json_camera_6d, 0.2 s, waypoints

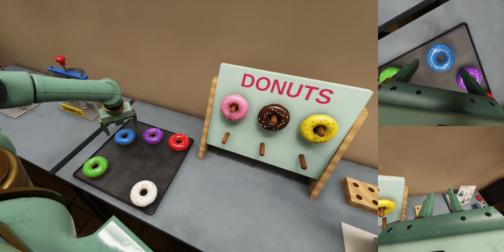R 444 -69 262, 83 -4 55, 54 -14 -83, 34. L -281 9 747, -9 58 81, 89 -31 32, 104. Base. Head 35 44. Camera 614, 0 -72 -69
{"right": {"position": [0.444, -0.069, 0.262], "rotation": [-0.114, -0.989, 0.093, 0.540, -0.140, -0.830], "gripper": 0.034}, "left": {"position": [-0.281, 0.009, 0.747], "rotation": [-0.440, -0.753, 0.489, 0.893, -0.312, 0.324], "gripper": 0.104}, "base": [0.000, 0.000, 0.000], "head": [0.605, 0.763]}

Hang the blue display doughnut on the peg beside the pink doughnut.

{"right": {"position": [0.444, -0.069, 0.262], "rotation": [-0.114, -0.989, 0.093, 0.540, -0.140, -0.830], "gripper": 0.034}, "left": {"position": [-0.282, 0.011, 0.753], "rotation": [-0.440, -0.753, 0.489, 0.893, -0.311, 0.324], "gripper": 0.104}, "base": [0.000, 0.000, 0.000], "head": [0.602, 0.763]}
